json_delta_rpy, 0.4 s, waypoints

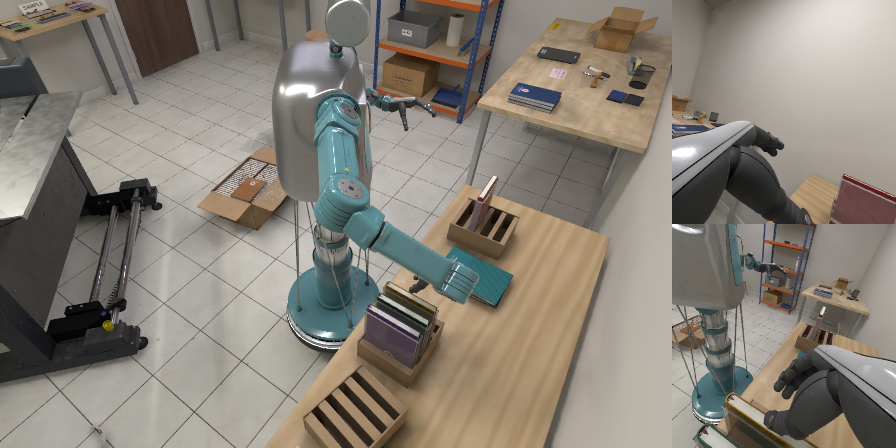R 232 -531 259, -44 18 -88, 52 85 -8, 26, tips 15 26 124, 23 66 125, 6 67 125. L 336 207 293, 47 -78 -41, -88 -35 -33, 96, tips 15 12 123, 21 -106 124, 4 -106 125. Base. Camera 50 -1170 1093, -2 72 -70, 100 1 -2

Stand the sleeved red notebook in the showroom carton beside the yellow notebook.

{"right": {"position": {"x": 77.3, "y": 114.0, "z": 11.4}, "rotation": {"roll": -6.5, "pitch": -10.2, "yaw": 23.9}, "grip": 0.29, "thumb": {"thumb_x": 0.1, "thumb_y": -0.4, "thumb_z": 0.0}, "index": {"index_x": 0.0, "index_y": 1.7, "index_z": 0.0}, "middle": {"middle_x": 0.0, "middle_y": 1.4, "middle_z": 0.0}}, "left": {"position": {"x": 0.2, "y": 0.0, "z": -0.1}}}
